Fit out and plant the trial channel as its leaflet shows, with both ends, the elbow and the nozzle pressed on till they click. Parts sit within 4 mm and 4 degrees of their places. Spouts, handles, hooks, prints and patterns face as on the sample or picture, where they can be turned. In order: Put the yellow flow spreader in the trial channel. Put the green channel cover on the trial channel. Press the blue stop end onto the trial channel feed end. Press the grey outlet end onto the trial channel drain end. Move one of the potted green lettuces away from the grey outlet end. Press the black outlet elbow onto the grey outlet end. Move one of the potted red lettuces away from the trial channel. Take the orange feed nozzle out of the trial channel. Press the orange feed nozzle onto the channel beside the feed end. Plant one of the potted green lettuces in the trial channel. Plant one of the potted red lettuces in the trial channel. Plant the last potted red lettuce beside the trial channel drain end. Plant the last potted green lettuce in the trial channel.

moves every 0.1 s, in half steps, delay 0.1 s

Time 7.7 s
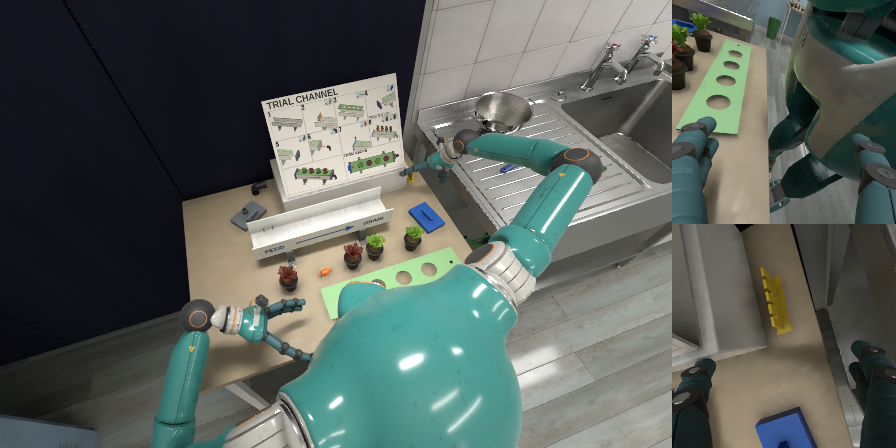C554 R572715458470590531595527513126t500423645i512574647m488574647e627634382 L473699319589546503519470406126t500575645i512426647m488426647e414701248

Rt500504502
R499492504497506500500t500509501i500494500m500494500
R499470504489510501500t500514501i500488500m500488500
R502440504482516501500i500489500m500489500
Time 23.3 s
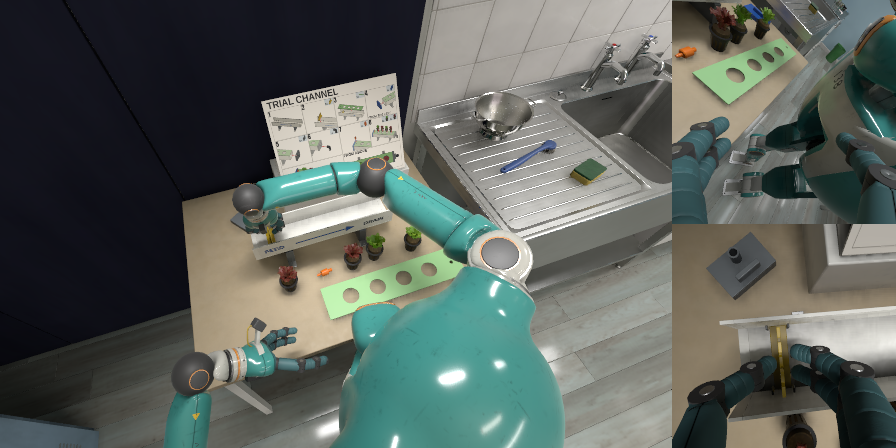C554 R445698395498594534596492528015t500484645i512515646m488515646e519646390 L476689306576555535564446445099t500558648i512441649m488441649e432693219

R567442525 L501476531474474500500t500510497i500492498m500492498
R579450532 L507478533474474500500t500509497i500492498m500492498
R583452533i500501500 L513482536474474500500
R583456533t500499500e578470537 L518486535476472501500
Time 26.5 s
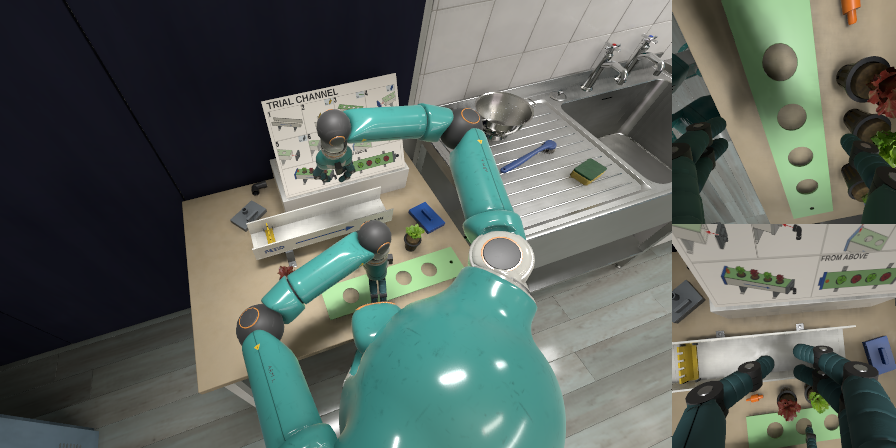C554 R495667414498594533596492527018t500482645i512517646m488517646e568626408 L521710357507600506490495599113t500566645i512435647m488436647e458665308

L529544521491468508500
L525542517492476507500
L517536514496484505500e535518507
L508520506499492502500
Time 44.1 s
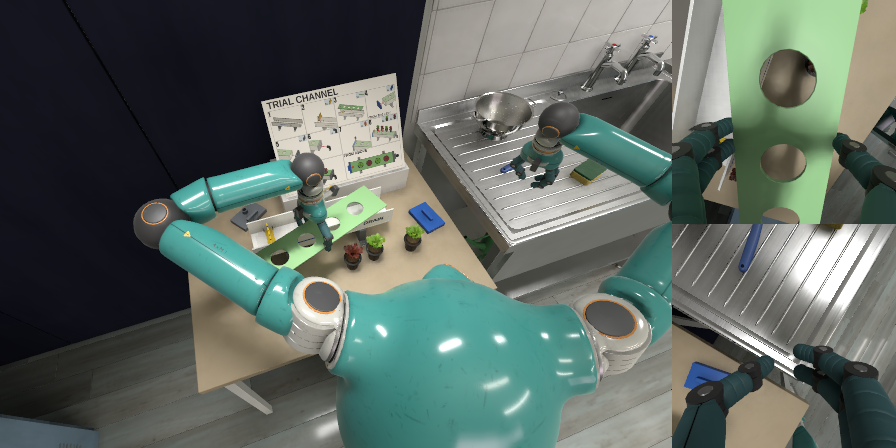C554 R629667407526594521578492438018t500482645i512517646m488517646e666626347 L482685381500600500562500422093t500556646i512446647m488446647e417624342

B502497468
B502498477
B501499487
hold
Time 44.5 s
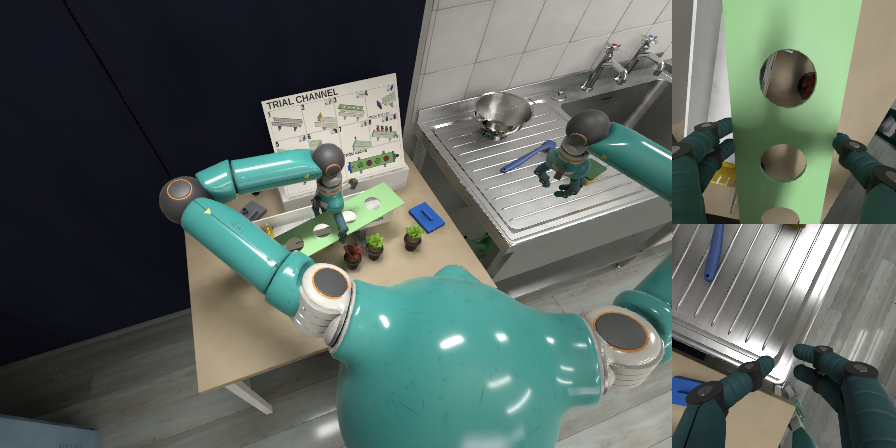C554 R640667400527594518572492432018t500482645i512517646m488517646e672626335 L492685387500600500555500417093t500556646i512446647m488446647e424624356

hold
hold
hold
hold
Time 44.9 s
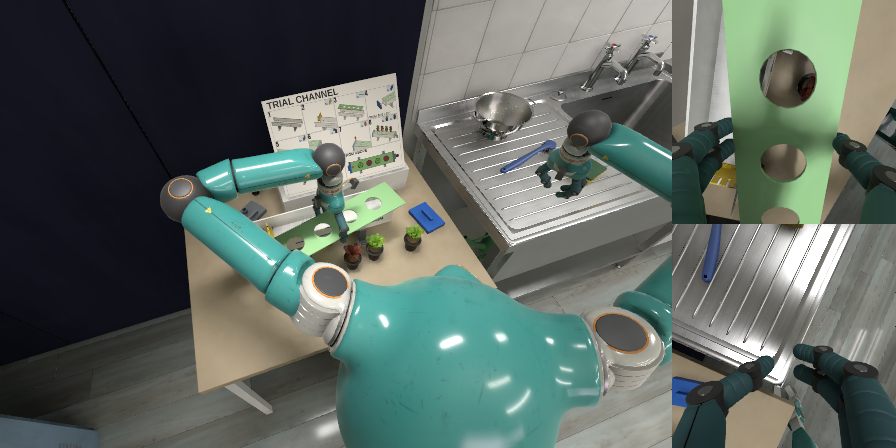C554 R640667400528594518572492431018t500482645i512517646m488517646e672626334 L492685388500600500555500417093t500556646i512446647m488446647e424624357

L484500513500510500500
L472506526500520500500
L473522540501526498500
L481536546501528498500
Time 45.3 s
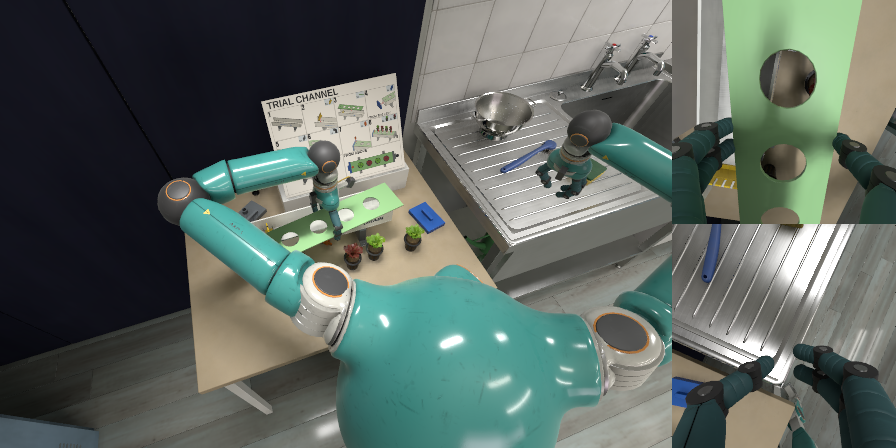C554 R640667400528594518572492431018t500482645i512517646m488517646e672626334 L488686391500600500547500412093t500556646i512446647m488446647e423624355

L488538544500524500500
L491530534500516500500
L495516519
hold
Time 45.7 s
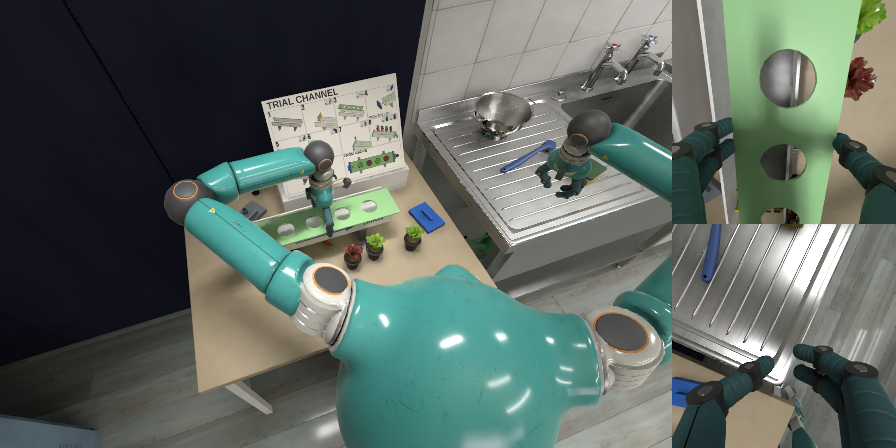C554 R641667400528594518572492431018t500482645i512517646m488517646e672626334 L485694400500600500533500405093t500556646i512446647m488446647e424628358

hold
hold
L493504518
L485508534
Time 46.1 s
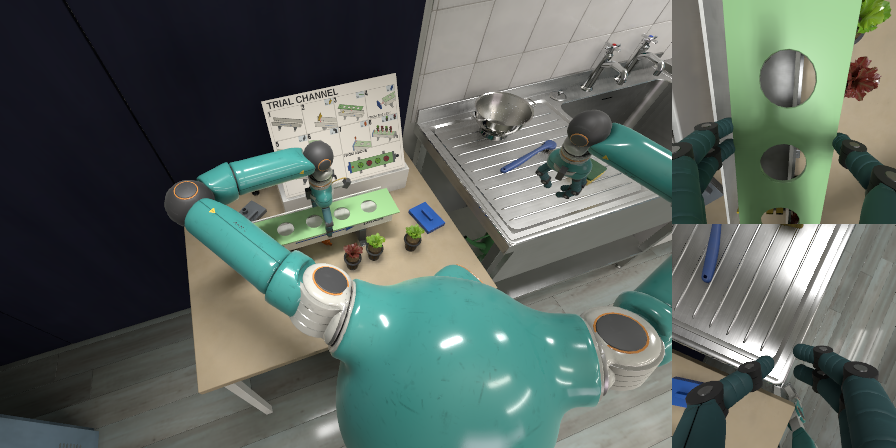C554 R641667400528594518572492431018t500482645i512517646m488517646e672626334 L485694400500600501533500405093t500556646i512446647m488446647e424628358

L483514537
L485518529
L490518515
L498514506500500500500
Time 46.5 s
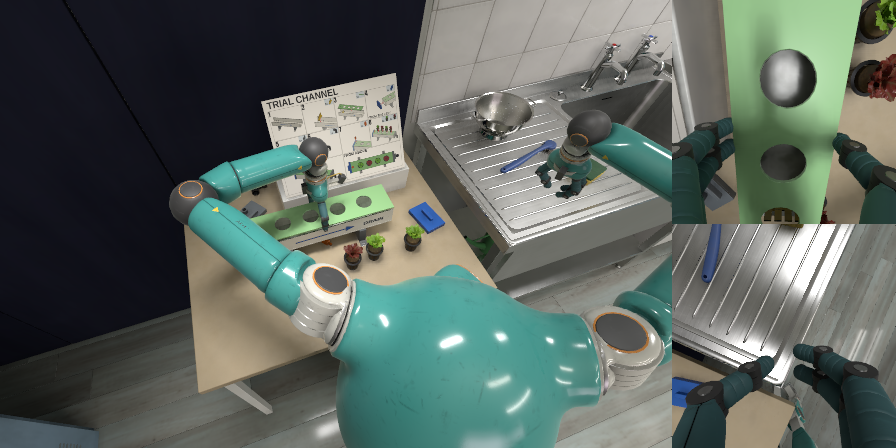C554 R640667400528594518572492431018t500482645i512517646m488517646e672626334 L481698408500600500533500406093t500556646i512446647m488446647e425630360

L502512501
L501512498
hold
L500502500
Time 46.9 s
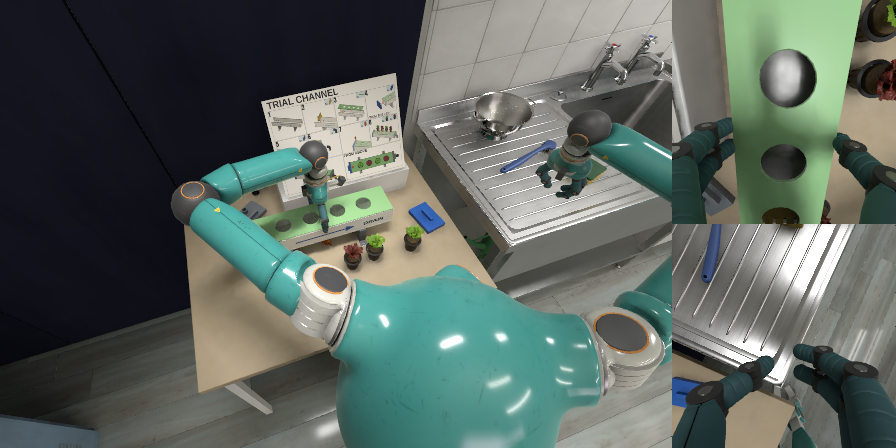C554 R641667400528594518572492431018t500482645i512517646m488517646e672626334 L482700408500600500533500406093t500556646i512446647m488446647e425631360

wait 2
Lt500482500i500515500m500514500
Lt500499500i500500501m500500501
Lt500501500i500498500m500499500
L500498500t500502500i500497500m500497500
L500488500t500503500i500497500m500497500
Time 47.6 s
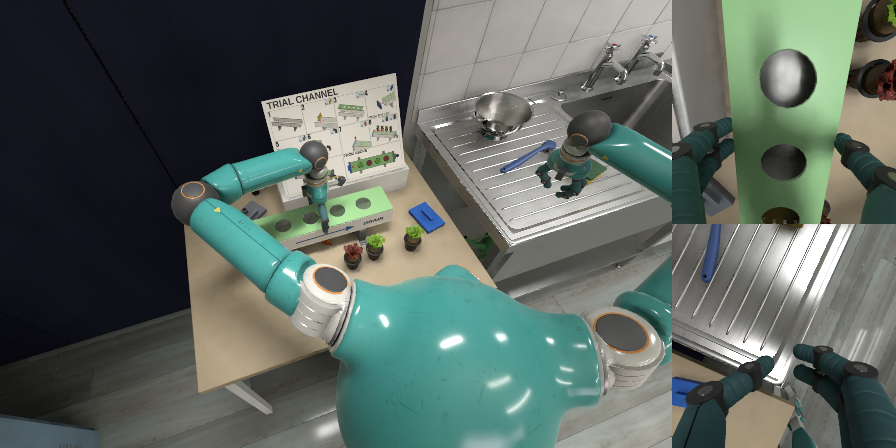C554 R640667400528594518572492431018t500482645i512517646m488517646e672626334 L482700408500600500533500406097t500558646i512444647m488444647e425631360

L500478500t500508500i500493500m500492500
L506468499
L511466499499502502500t500504500m500496500
L507478501
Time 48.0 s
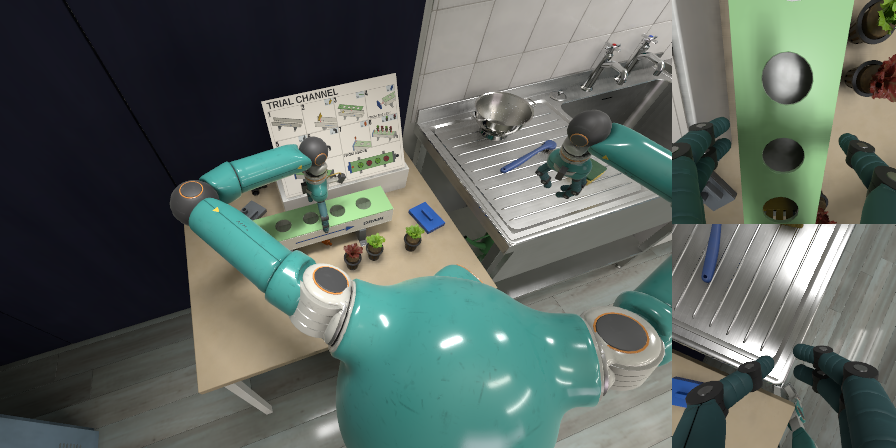C554 R640667400528594518572492431018t500482645i512517646m488517646e672626334 L482696408500600500533500406111t500565646i512438647m488437647e425630360

L504492501500502500500t500499500
hold
L500500500
L503498500t500495500i500503500m500503500
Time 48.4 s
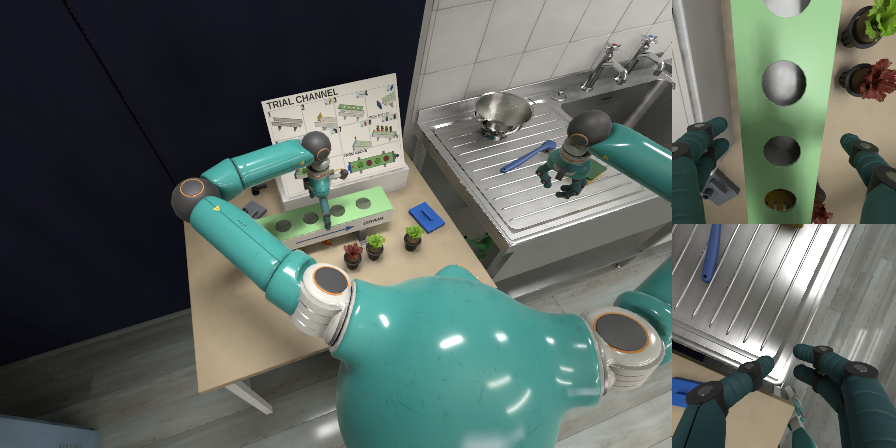C554 R640667400528594518572492431018t500482645i512517646m488517646e672626334 L483693408500600500531500405112t500566646i512437647m488436647e426629361

L523492500502510501500t500488500i500511500m500511500
L548486500502520504500e527500534
L570488502503528505500t500492500i500510500m500510500e543502549
L583492502503534505500t500495500i500504500m500503500
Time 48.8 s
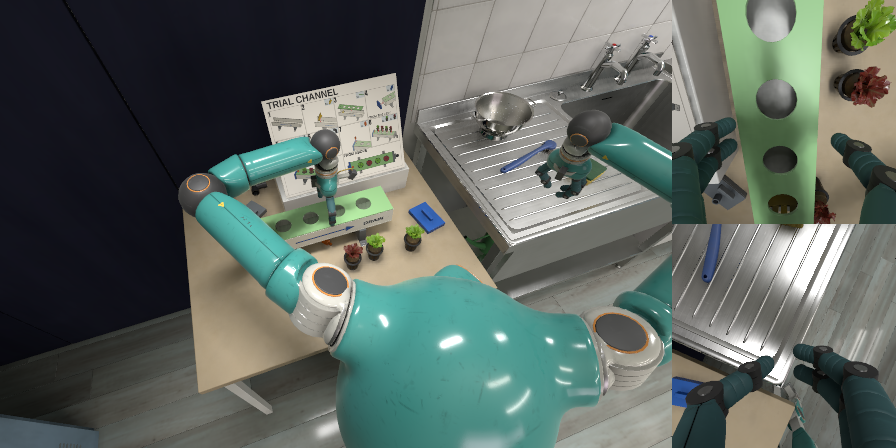C554 R640667400528594518572492431018t500482645i512517646m488517646e672626334 L490691408498600501522502402092t500555646i512446647m488446647e428630364

L589496504503536505500t500501500i500499500m500499500
L589502504503534505500t500497501i500506500m500506500
L589504507503536505500t500501500i500502500m500502500
L589506510502536507500t500493500i500505500m500505500
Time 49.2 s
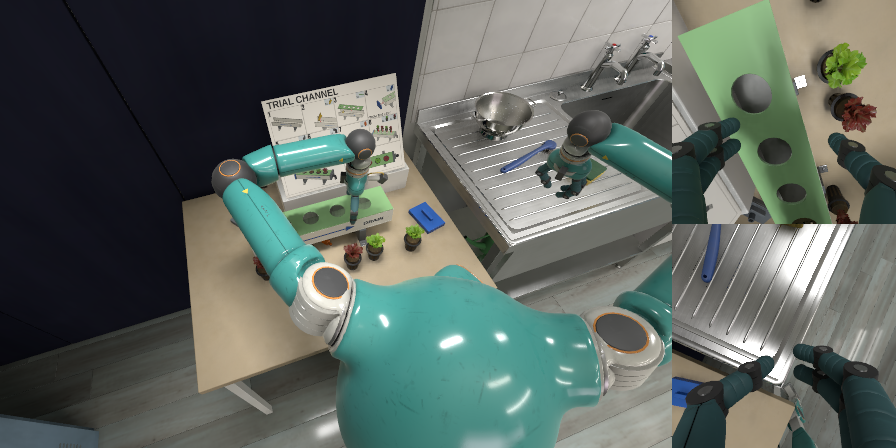C554 R640667400528594518572492431018t500482645i512517646m488517646e672626334 L509691409494600505495505400085t500552646i512451647m488450647e441632377

L588510511502536507500t500479498i500514499m500514499
L588512511503536505500t500496500i500503500m500503500
L587514513503534505500t500506500i500495500m500495500
L586516515503534505500t500511500i500491500
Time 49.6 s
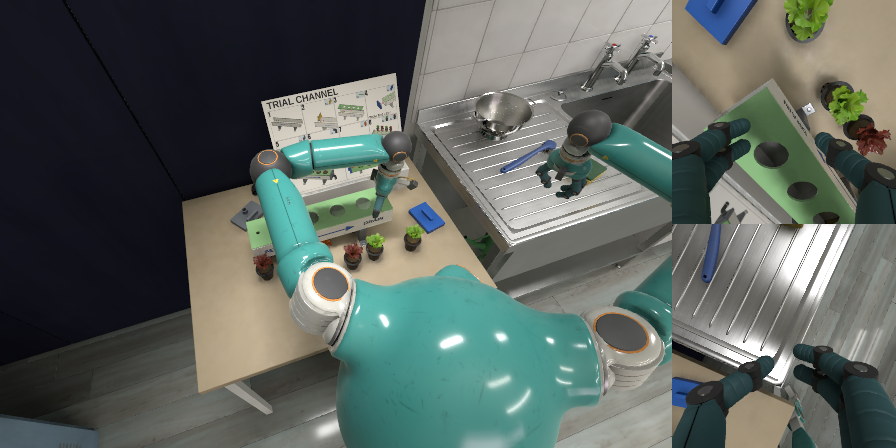C554 R641667400528594518572492431018t500482645i512517646m488517646e672626334 L529693411491599509468505405067t500542646i512458647m488457647e459636387

L586520515503536505500
L584524516502536504500
L583528518501536506500
L582534519501536506500
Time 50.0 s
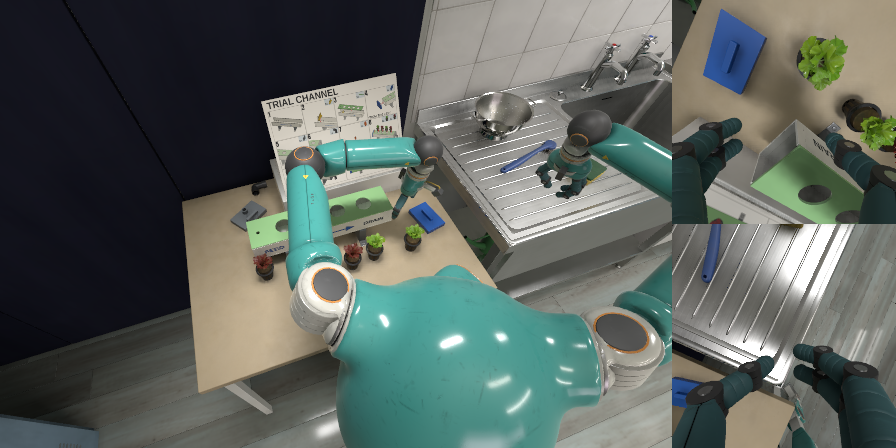C554 R641667400528594518572492431018t500482645i512517646m488517646e672626334 L547698415489599512444504417083t500550646i512451647m488450647e478638393

L578542521502536504500t500501500
L574548523502534504500
L568556524502534504500
L559558522503532502500
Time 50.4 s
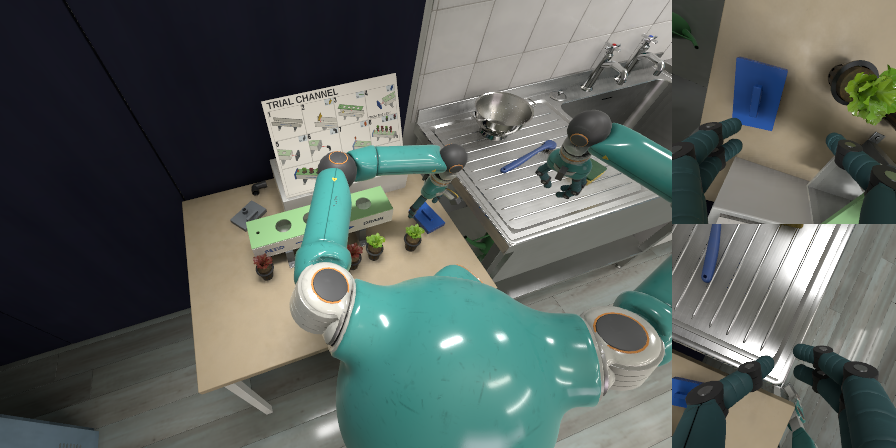C554 R640667400528594518572492431018t500482645i512517646m488517646e672626334 L564707420488598516424501435083t500551646i512451647m488450647e497643393

L540554517502526501500
L526544513502518501500
L512526507
hold
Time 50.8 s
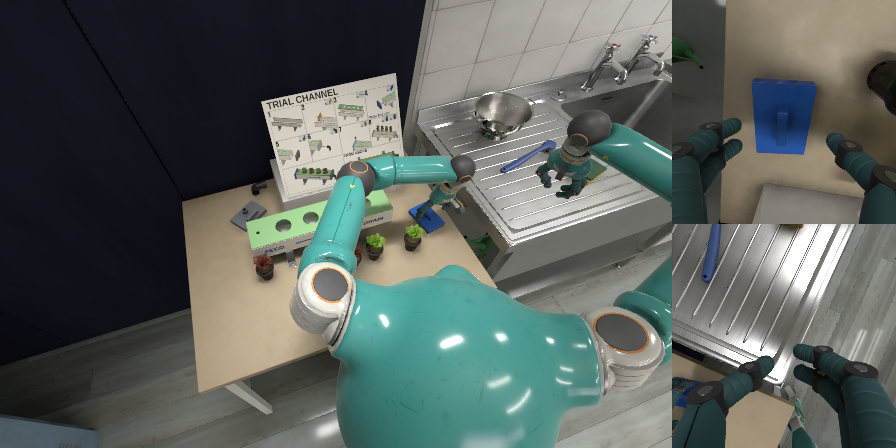C554 R640667400528594518572492431018t500482645i512517646m488517646e672626334 L572718424489598519414500449083t500551646i512450647m488450647e508649391

hold
hold
hold
L498524506498500499500
L495544509
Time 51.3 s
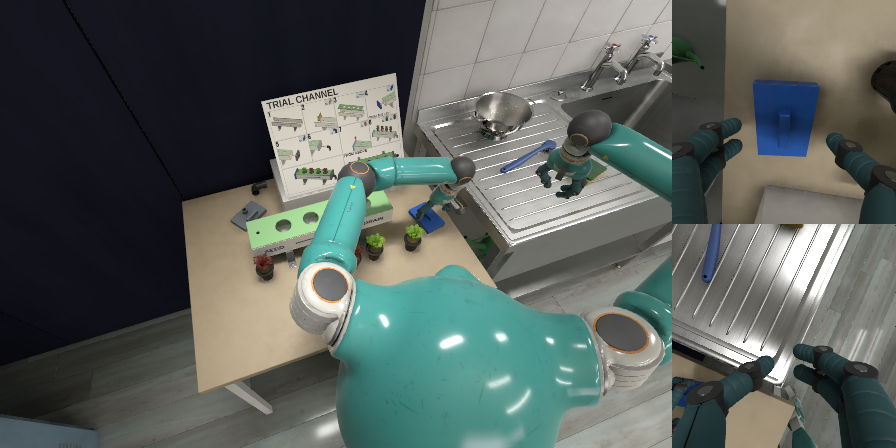C554 R640667400528594518572492431018t500482645i512517646m488517646e672626334 L572718424489598519414501449083t500551646i512450647m488450647e508649391

L495548509
L497536507
L499520504
hold
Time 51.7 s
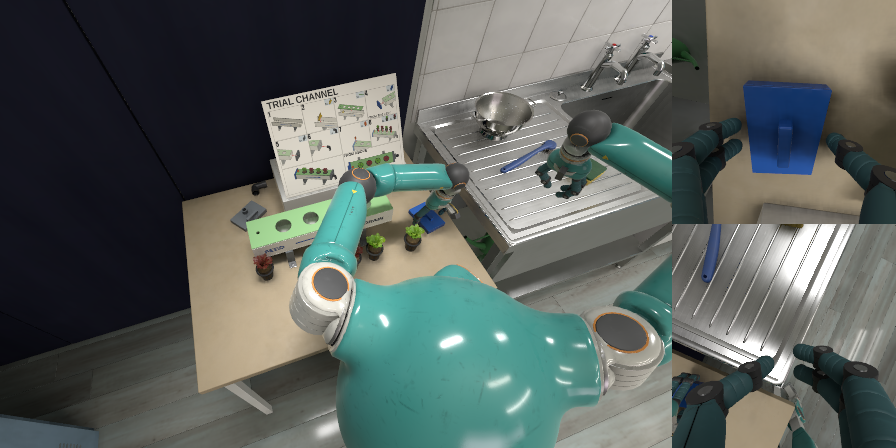C554 R640667400528594518572492431018t500482645i512517646m488517646e672626334 L571727426490598518414501449084t500551646i512450647m488450647e509654390

hold
L498502499i500499500
hold
Lt500496500i500504501m500503500
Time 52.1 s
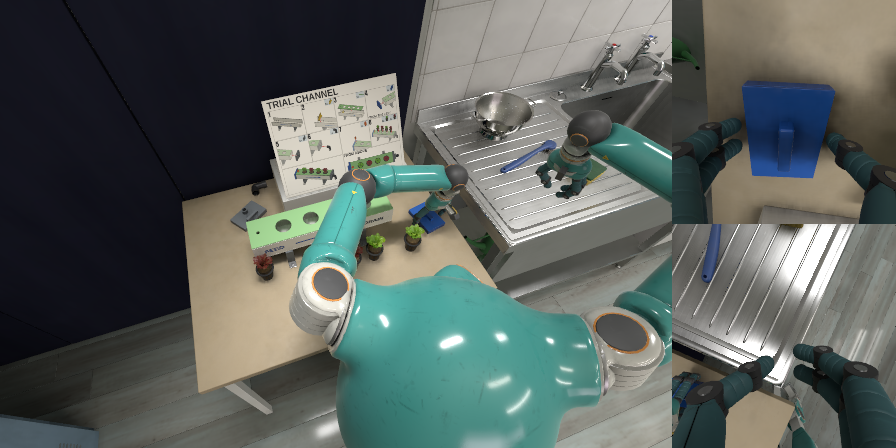C554 R641667400528594518572492431018t500482645i512517646m488517646e672626334 L571728426490598519414501449084t500551646i512450646m488450647e509655390

Lt500488500i500512501m500511500
Li500512500
Lt500492500i500511500m500511500
Lt500507500i500512500m500499500
Lt500489498i500511499m500512498
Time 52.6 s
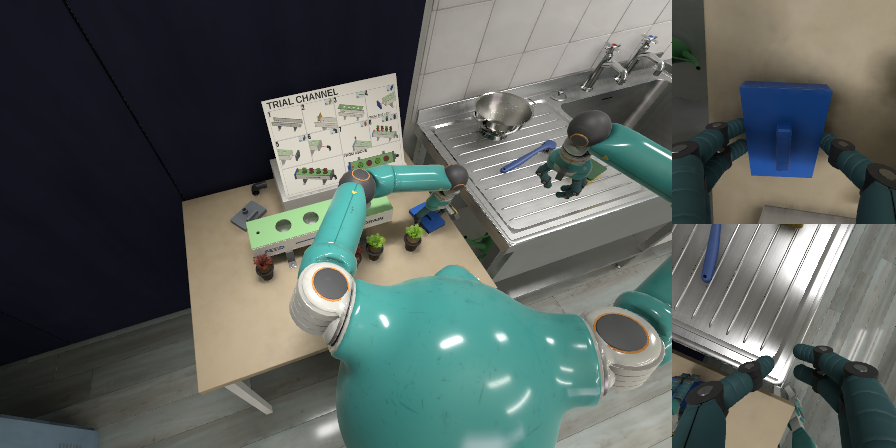C554 R641667400528594518572492431018t500482645i512517646m488517646e672626334 L571728426490598519414501449068t500543646i512457647m488458647e508655390

Lt500469493i500523496m500524495
Lt500454485i500531492m500534491
hold
Lt500454483i500537490m500538489
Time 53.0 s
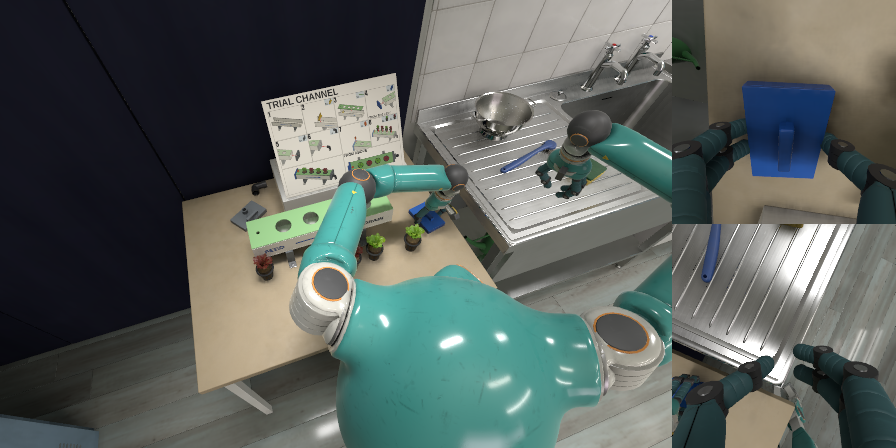C554 R641667400528594518572492431018t500482645i512517646m488517646e672626334 L571728426490598519414501449065t500542645i512460647m488461646e508655390

L498498499
L498480499
L496458499499498502500
L490440497493488497500
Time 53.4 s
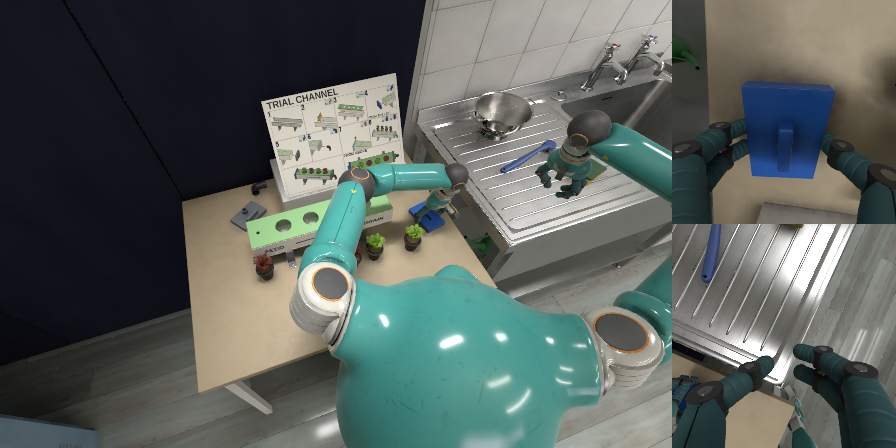C554 R641667400528594518572492431018t500482645i512517646m488517646e672626334 L571725426490598518414501449064t500542645i512460647m488461646e508654390

L483436492484478495500
L478436490479474494500
L475436490478472493500
L473438489476472491500
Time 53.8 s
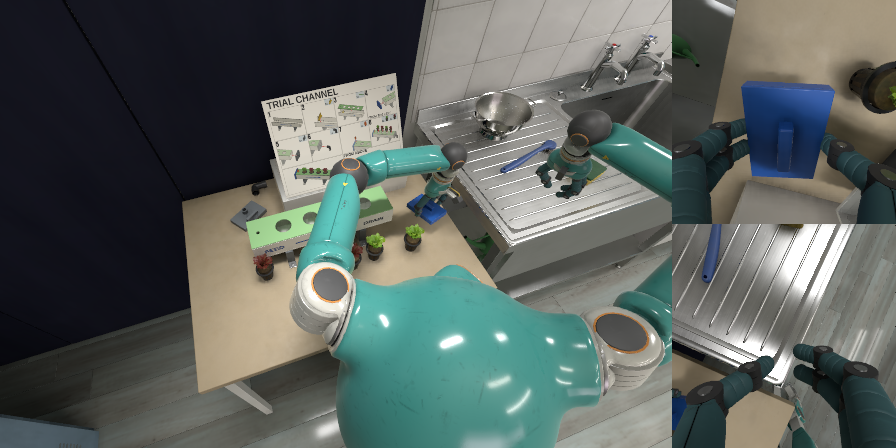C554 R641667400528594518572492431018t500482645i512517646m488517646e672626334 L567711423493600505423498436064t500542645i512460647m488461646e504647392

L472440488476472491500
L472442488475474493500
L472442488475474493500
L469442488472474493500
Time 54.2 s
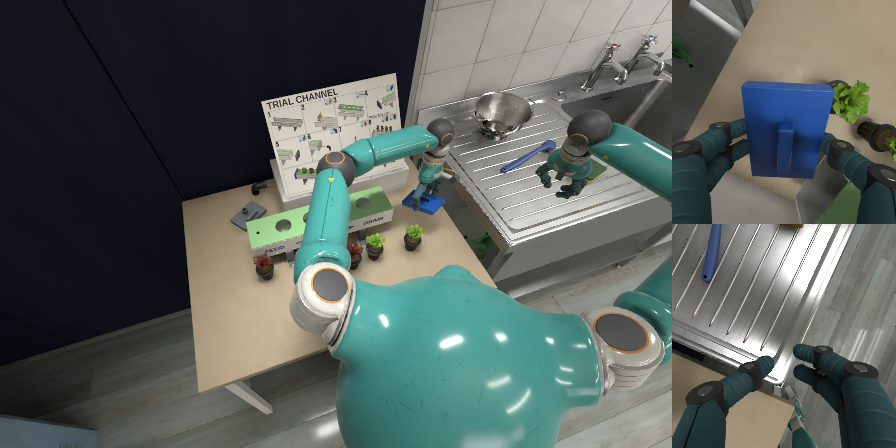C554 R640667400528594518572492431018t500482645i512517646m488517646e672626334 L561698420500599486438489422064t500542645i512460647m488461646e496643393

L466446488472474493500
L463450488474474494500
L459454488474474494500
L454458487472474493500
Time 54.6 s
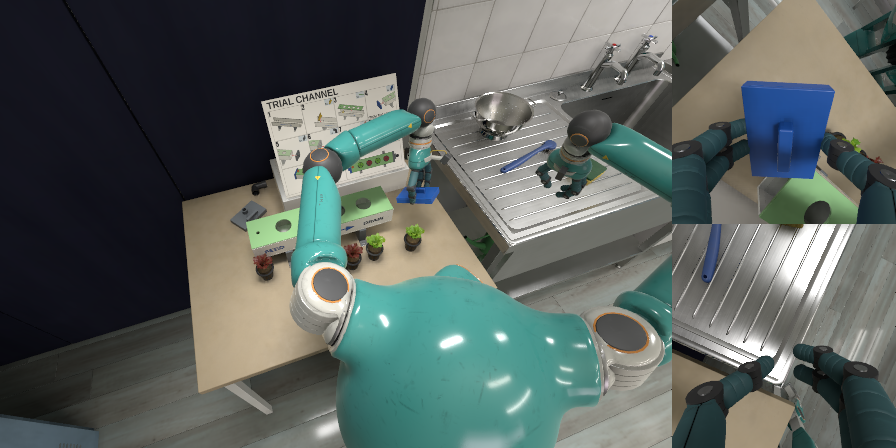C554 R641667400528594518572492431018t500482645i512517646m488517646e673626334 L554686417510594468453476415064t500542645i512460647m488460646e488641393

L450464486472476493500
L449470487472476493500
L450478488474478494500
L458484489478482495500
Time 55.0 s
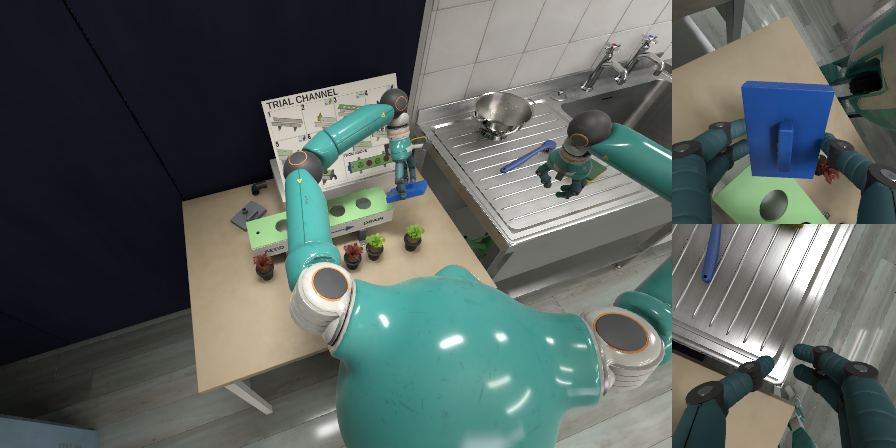C554 R640667400528594518572492431018t500482645i512517646m488517646e672626334 L543678414523585453467461414064t500542645i512460647m488460646e477641392

L466490491483486496500
L481496495
hold
L500500500500500500500
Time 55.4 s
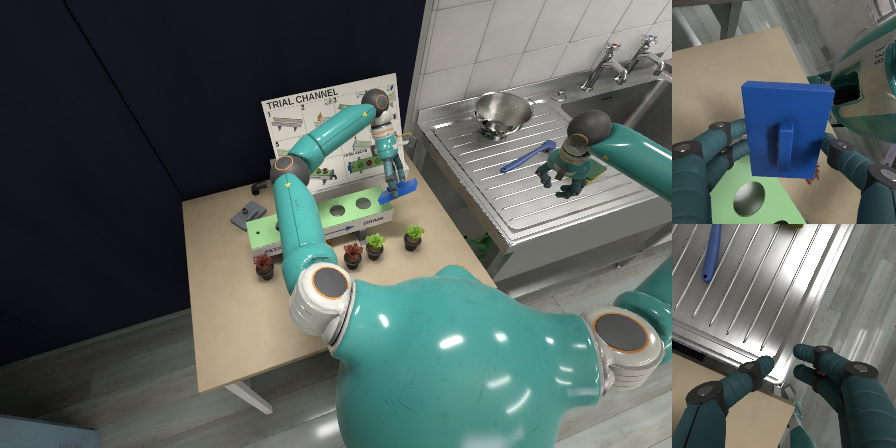C554 R640667400528594518572492431018t500482645i512517646m488517646e673626334 L538677412529579447473453416064t500542645i512460647m488460646e469643391

hold
hold
B499503502
B498508506
B497514510
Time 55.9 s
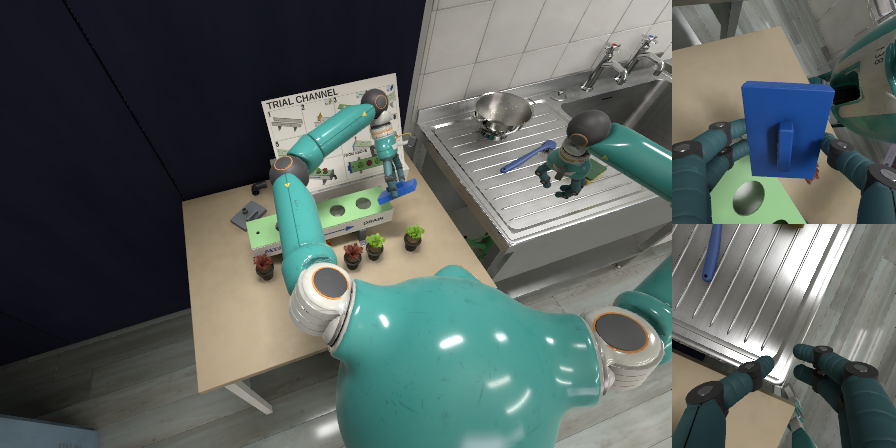C554 R640667400527594518573492432018t500482645i512517646m488517646e672626334 L537677412529579447474453416064t500542645i512460647m488460646e468643390

B496519513
B495524517
B494527520
B492530522
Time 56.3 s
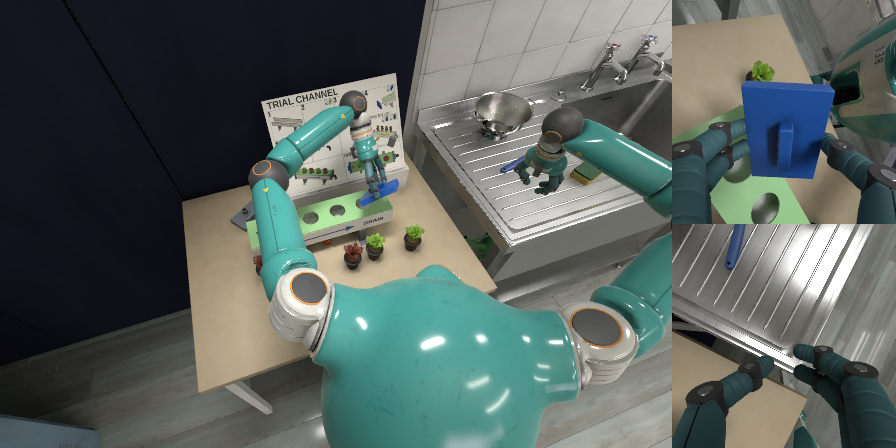C554 R625667404527594519576492435018t500482645i512517646m488517646e662626339 L522677411532579448477453415064t500542645i512460647m488460646e457643387

B492534524
B492535525
B491536526
B491536526
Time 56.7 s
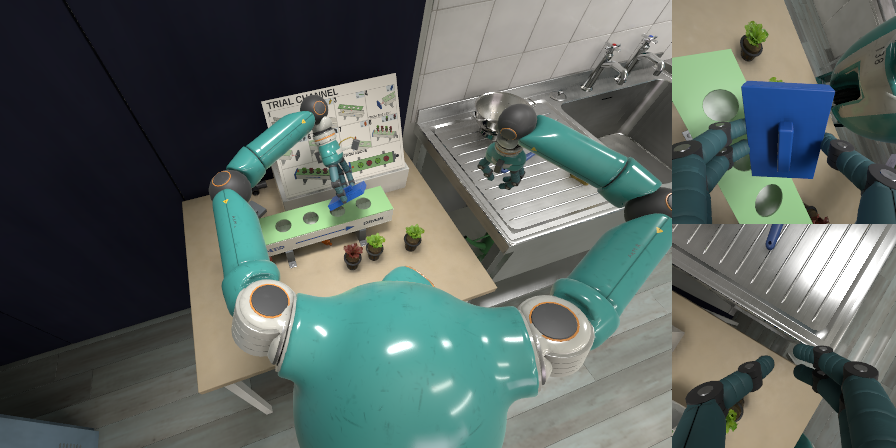C554 R602667409525594521580492441018t500482645i512517646m488517646e644626346 L498677408535579451484453413064t500542645i512460647m488460646e436643380

B492535525
B492533523
L502500501 B493530521
B494526519
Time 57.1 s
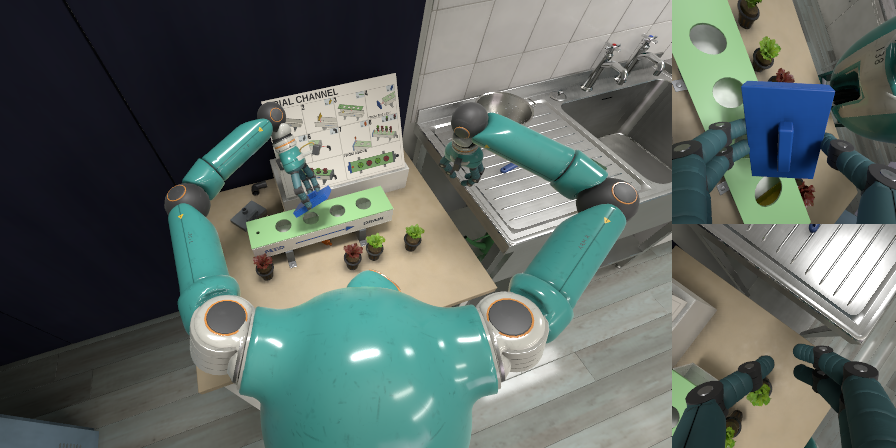C554 R578667411524594523584492447018t500482645i512517646m488517646e624626352 L475677403539579453490453412064t500542645i512460647m488460646e414643370

B495522516
B496518513
B497512509
B498507505
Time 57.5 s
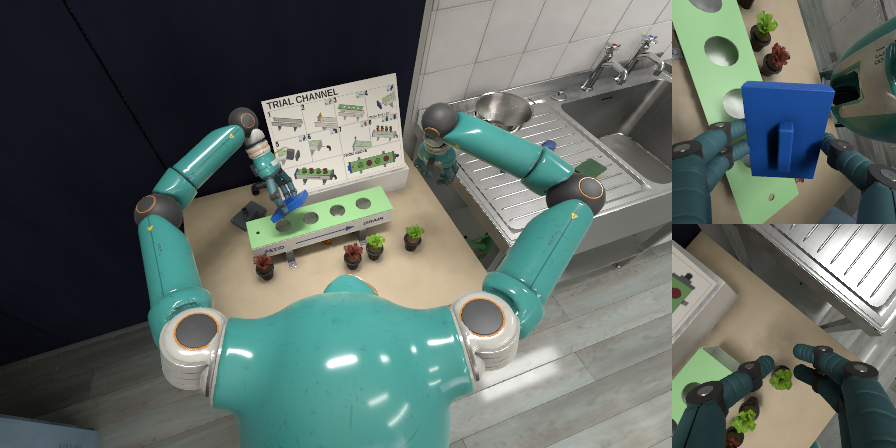C554 R563667412523594524587492451018t500482645i512517646m488517646e611626356 L460677399541579455494453412064t500542645i512460647m488460646e400643363

hold
hold
hold
hold
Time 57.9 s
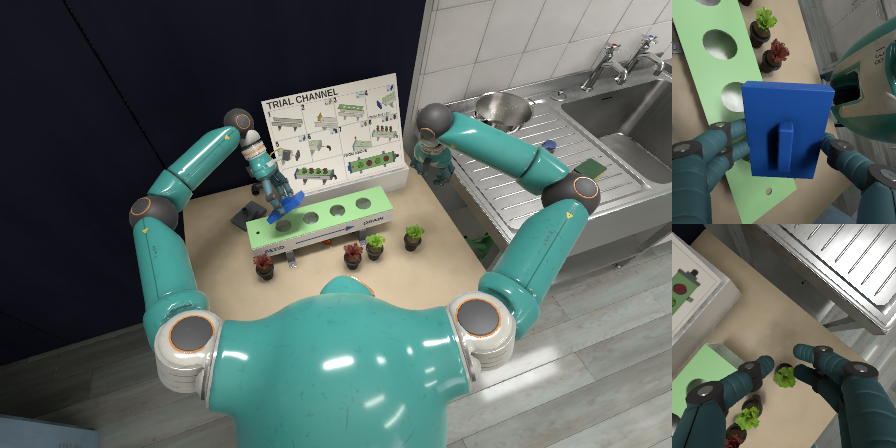C554 R562667412522594524587492451018t500482645i512517646m488517646e609626356 L459677399541579455495453412064t500542645i512460647m488460646e397643361

hold
L483498492493494497500
L468496485485486493500
L455498479480480489500
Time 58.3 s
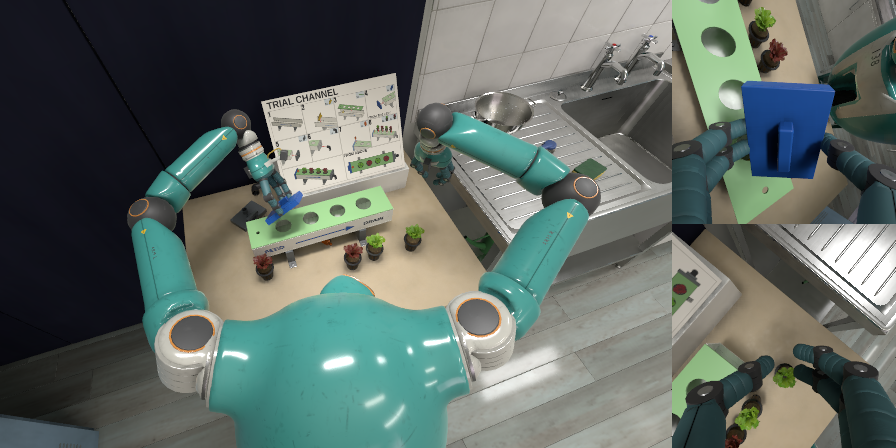C554 R562667412522594524587492451018t500482645i512517646m488517646e609626356 L457676398544577454497450413064t500542645i512460647m488460646e396644361

L450498476477478487500
L448502476477476487500
L449506477476476486500
L449510477476476486500
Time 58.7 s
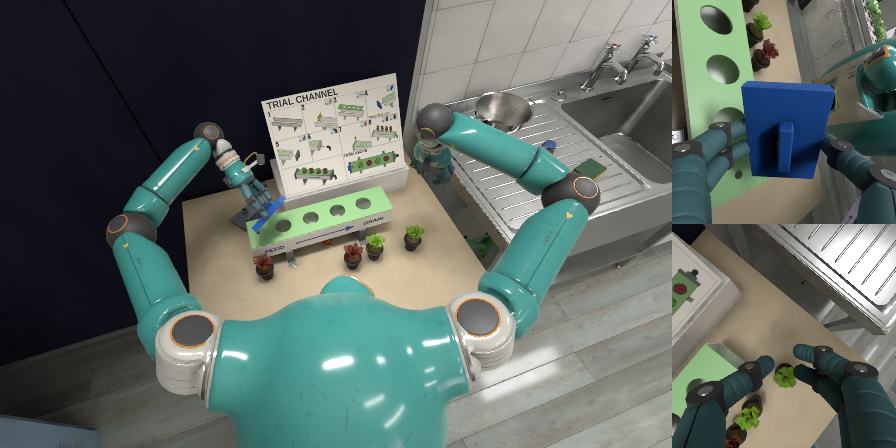C554 R562667412522594524587492451018t500482645i512517646m488517646e609626356 L446676393559564451505437423064t500542645i512460647m488460646e386648353

L449510477476476486500
L449512477477476487500
L451514478477476487500
L452518480477476487500
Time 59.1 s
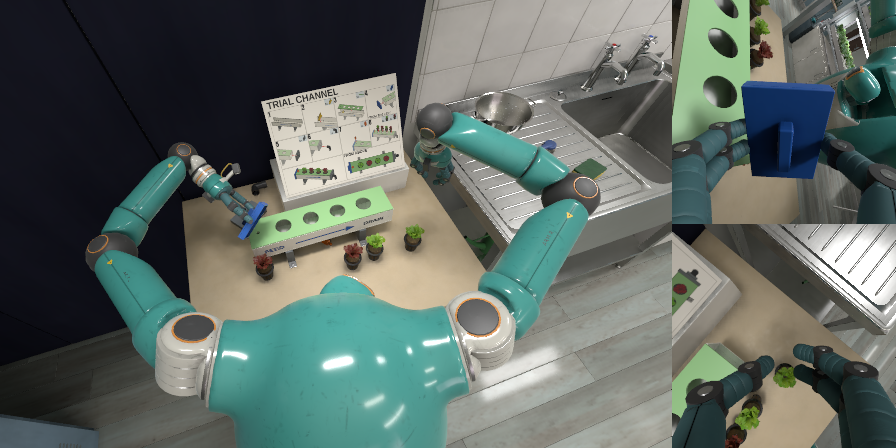C554 R562667412522594524587492451018t500482645i512517646m488517646e609626356 L436678388574549454511423437064t500542645i512460647m488460646e376652344

L454520481477474487500
L455524482477474487500e469510452
L457528483478474485500
L460532486480474487500
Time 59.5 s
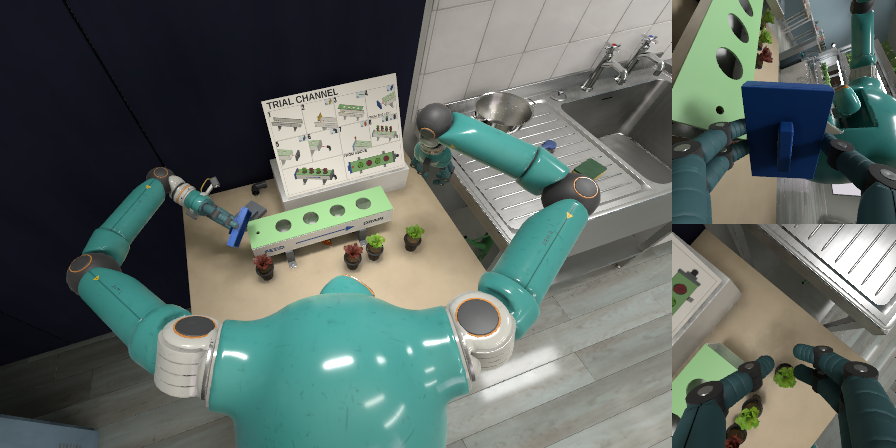C554 R562667412522594524587492451018t500482645i512517646m488517646e609626356 L426683384586533462513413453064t500542645i512460647m488460646e369655333

L466536491479474488500
L474540494479474488500
L480546499480474487500
L489548504480474487500
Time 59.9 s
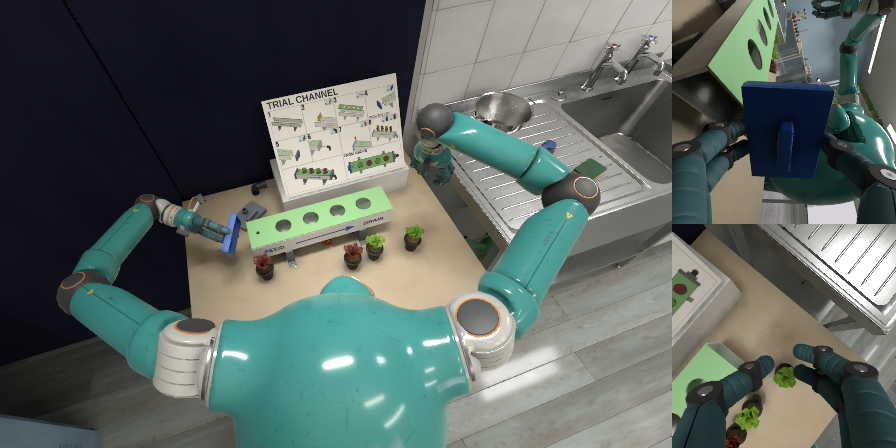C554 R562667412522594524587492451018t500482645i512517646m488517646e609626356 L419691383595519476512405470064t500542645i512460647m488460646e365660325

L497548507480472487500
L501546508480472489500
L504544508480472489500
L505544509480472489500
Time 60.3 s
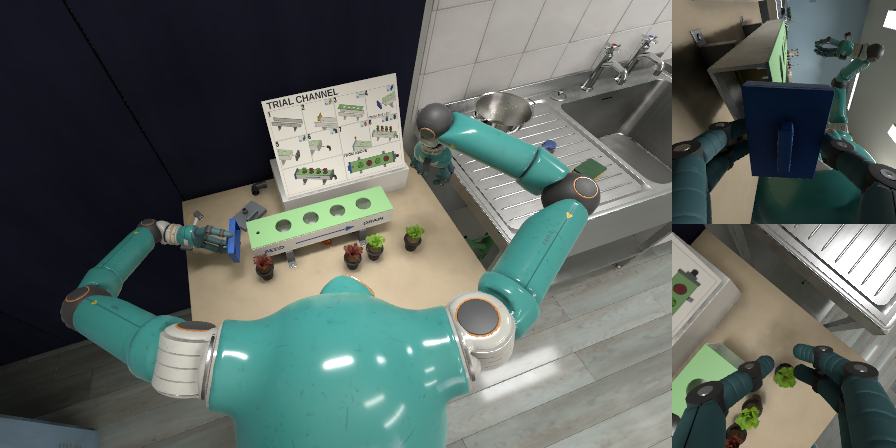C554 R562667412522594524587492451018t500482645i512517646m488517646e609626356 L418701385600508495507401486064t500542645i512460647m488460646e365667320

L507542508482474491500
L513534510487480494500
L515526510491486495500
L511514506
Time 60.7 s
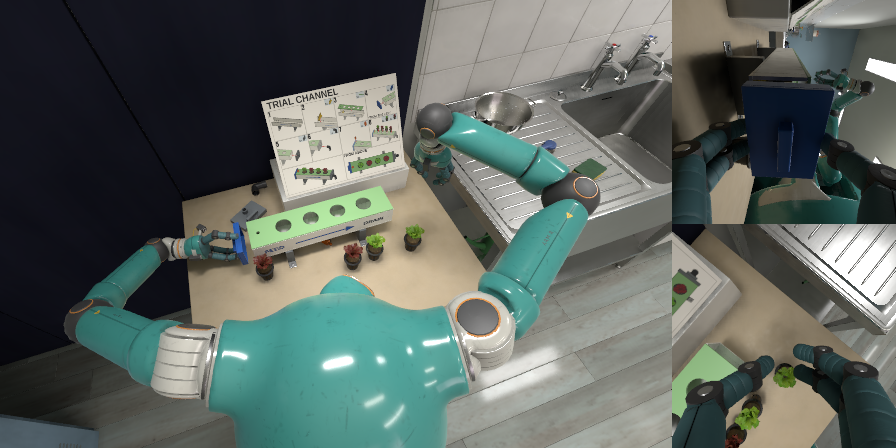C554 R561667412522594524587492451018t500482645i512517646m488517646e609626356 L420709387599502511502400499064t500542645i512460647m488460646e365673315

L503506502
hold
hold
L513498503499498502500e498492503
L523498506
